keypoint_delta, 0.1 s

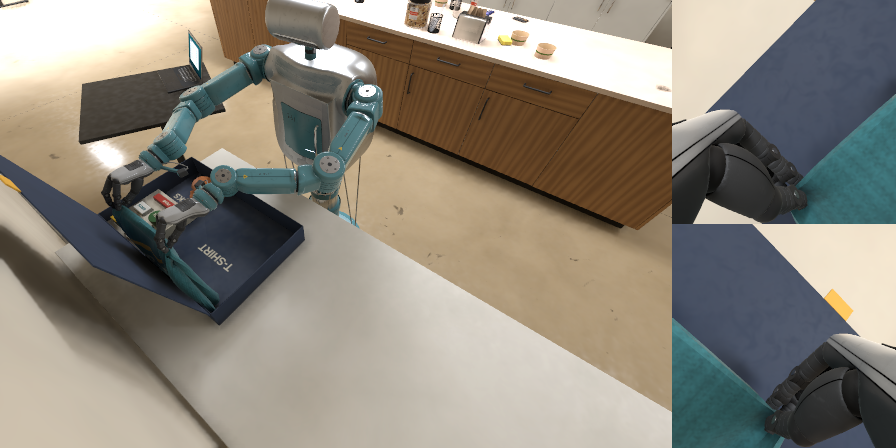R -598 644 574, -41 74 -53, -45 -67 -59, 0, tips 12 36 125, 21 50 125, 3 52 126. L -426 644 441, -41 74 -53, 45 67 59, 0, tips 15 -35 125, 22 -49 125, 3 -49 127. Base. Camera 980, 1 78 62, 100 -1 0

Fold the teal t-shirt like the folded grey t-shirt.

R508518511504504505503505505t506530487i498480490m501489494 L509518511504504506503505505t503467486i496518491m502512493 B500500500
